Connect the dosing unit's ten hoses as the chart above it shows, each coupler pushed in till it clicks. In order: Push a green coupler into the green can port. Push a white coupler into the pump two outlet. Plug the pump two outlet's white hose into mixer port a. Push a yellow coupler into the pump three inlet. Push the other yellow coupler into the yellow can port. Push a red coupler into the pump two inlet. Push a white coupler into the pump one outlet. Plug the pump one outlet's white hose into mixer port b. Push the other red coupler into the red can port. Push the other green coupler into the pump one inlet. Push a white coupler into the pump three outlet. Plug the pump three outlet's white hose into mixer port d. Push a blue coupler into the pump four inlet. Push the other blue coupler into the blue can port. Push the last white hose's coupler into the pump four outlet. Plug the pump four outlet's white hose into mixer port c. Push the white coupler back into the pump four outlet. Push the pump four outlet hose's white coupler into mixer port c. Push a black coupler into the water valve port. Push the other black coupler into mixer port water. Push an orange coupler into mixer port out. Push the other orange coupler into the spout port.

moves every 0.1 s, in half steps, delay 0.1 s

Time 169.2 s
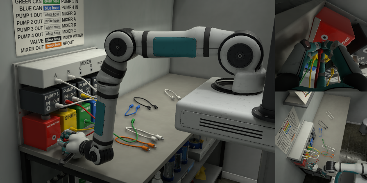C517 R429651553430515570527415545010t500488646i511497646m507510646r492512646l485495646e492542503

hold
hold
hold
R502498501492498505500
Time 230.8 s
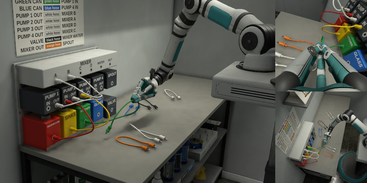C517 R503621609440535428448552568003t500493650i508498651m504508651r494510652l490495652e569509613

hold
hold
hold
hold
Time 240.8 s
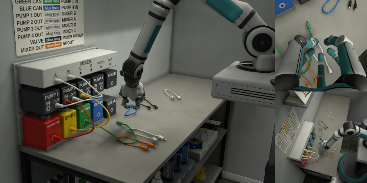C517 R498627610500582558592522469033t500475647i523493646m514519647r486520647l477493647e547486560

R463520555483466483500
R467526550482462485500
R472532543484460486500
R478542537486458486500
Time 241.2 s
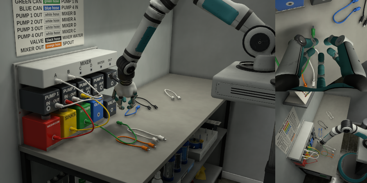C517 R490633621498589546599507492033t500475647i523493646m514520647r486520647l477493647e546492570

R483550530487456489500
R487550523488458491500
R491546518490464492500
R495536513494472493500
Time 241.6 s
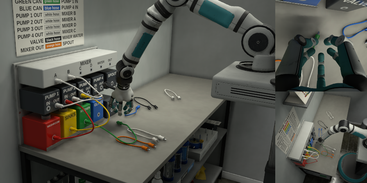C517 R486644627493593536597498523033t500475647i523493646m514520647r486520647l477493647e544501578

R497524509497480497500
R499510504498490499500
R502502501
hold
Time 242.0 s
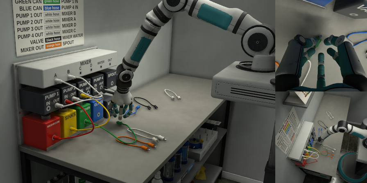C517 R484649628491594533594496535033t500475647i523493646m514520647r486520647l477493647e542506581

hold
R504514501501498503500
R504530501505496504500
R504540499
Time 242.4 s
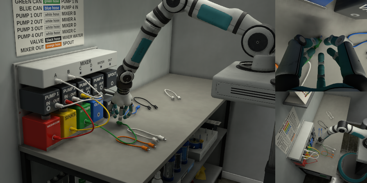C517 R485651628490594534593497536033t500475647i523493646m514520647r486520647l477493647e542507581

R503540499503498503500
R504536499
R502530501
R502518501
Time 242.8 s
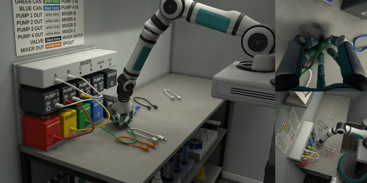C517 R485659628488593535593498537032t500475647i523493646m514520647r487519646l480494645e540513582

Rt500504500m498497500r500497501
Rt500505500m497496500r500497501
Rt500501500m499499500r497500501l495498503
Rt500504497i491503496m496495496r501496498l502500500
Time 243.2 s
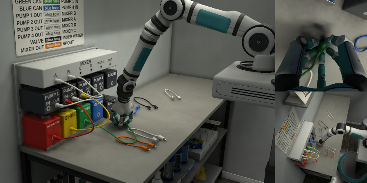C517 R485659628488593535593498537025t500479647i525492647m512517647r490517645l482494643e540515582

Rt500510494i482506491m491487491r506488493l511503495
Rt500516490i473508484m486481485r511481486l519506489
Rt500514491i471508482m488483486r512480485l520506487
Rt500511493l520507487
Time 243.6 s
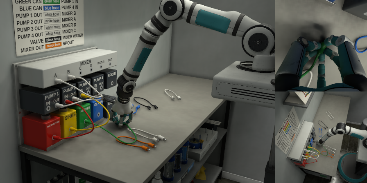C517 R484660628488593535593498537014t500486642i523493646m508511642r491515643l484495642e540515582

R506508502502500501500i472509483
R506508500505500504500t500510494m489485488
R506508500507500505500l519507488
R506506500507498505500
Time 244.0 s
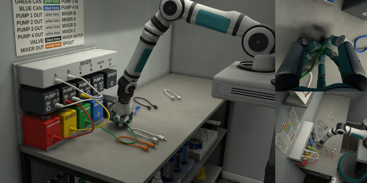C517 R484660628486591538593499537014t500486642i523493645m508511642r492514643l484495642e539515582

R508506501509498505500
R509506499510500508500i478505487r510482487l519508488
R510506497512500509500t500511493
R510504497514498509500i477505487l518509489
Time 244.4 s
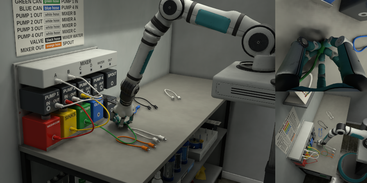C517 R485660628481588544593501538013t500486642i520495644m508511642r492514643l485494641e539514581

R507502498510498508500m488485487r509483488l517510489
hold
R504492499
R504470499
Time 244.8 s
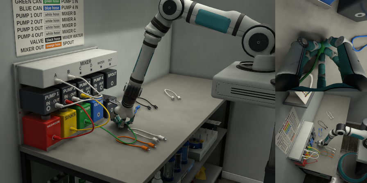C517 R485659627476584548592503539013t500486642i520495645m508511642r493514643l486494642e539514580

R504452501t500509494i480503488m490488489r507485490l515510490
R504452501t500506497i485501492m493492493r504489494l510509494
R504468501
R502486501l511508493
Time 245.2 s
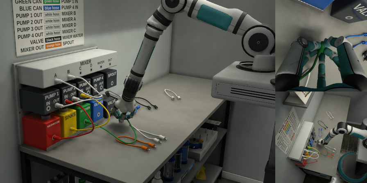C517 R485651627476584549592503539013t500485643i520494645m508511642r492514643l484495643e541507579

R502496501m493492494r504488493l512507492
Rm493493494
Rl513506492
R507490492503498499500
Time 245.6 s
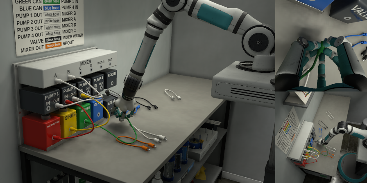C517 R485650627477584549592503539013t500485643i520494645m508510642r492514643l484496643e541506578

R516474478504494495500t500507496r503488493
R527456461507490492500
R537438445510488489500
R540428432512484485500t500508495i484503492m492492494r504486492l515507491
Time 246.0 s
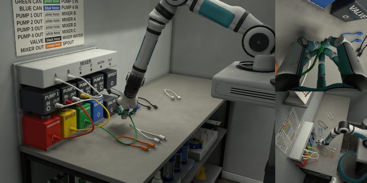C517 R489643621478583551590497544013t500485643i520494645m508510642r492514643l484495643e542500575

R540424421515480482500t500510494i482504490m491490492r506484491l517507489
R532426412517476483500t500512492i479505487m490488490r507482488l520508486
R523430402516474485500i478505486m489487489r508481487l521509485
R516436397516472485500
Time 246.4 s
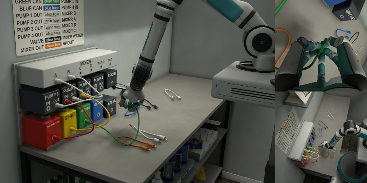C517 R496627603478579557580481557012t500486643i520494645m507510642r492513643l484495643e548485561

R511438395518470485500
R500444394517470487500t499512492m489488489
R490452392517468489500t499512492
R476464391518470492500
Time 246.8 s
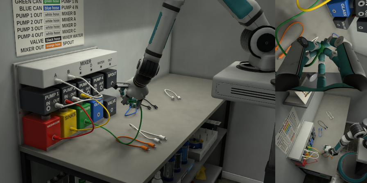C517 R496614579472574561562465570012t500486643i519494645m507510642r492513643l484495642e555475544

R458476393517472494500
R447486395517476494500t499510494i481504489m491491492r505484490l519507488
R442490396517478495500t499506496i486503493m494495495r502488493l514506491
R439494399513480498500t499506496l515506491
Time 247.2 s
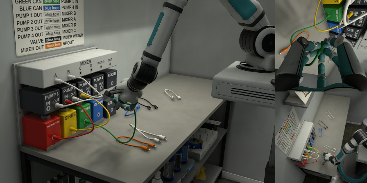C517 R485609555463567565545452575012t500486643i520494645m507510642r492513643l484495643e556476529

R433496403513486500500t500507496i482505490m493491493r507488492l514504493
R421500420513492500500
R403506445511500504500m494491494
R391512473509506505500t500509496i481506489m493490493r508487491l516505491
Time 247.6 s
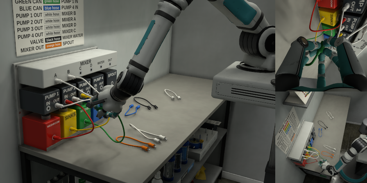C517 R468609536458560568539444573013t500485643i520494645m507510642r492513643l484495643e551486517

R388516491504510506500
R393516508504514508500t500511493i477507485m490487489r510483488l519506488
R404514524501514509500t500514491i474508482m488484487r512481485l522507485
R418512538499516508500
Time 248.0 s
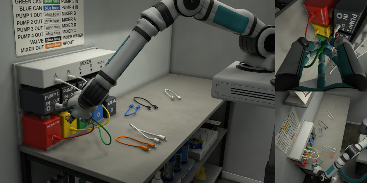C517 R444613535462555574548443567012t500486643i519494645m507510642r492513643l484495643e539506515

R428510550499516508500
R440508553499514508500
R456504544499512508500
R474502529500508506500
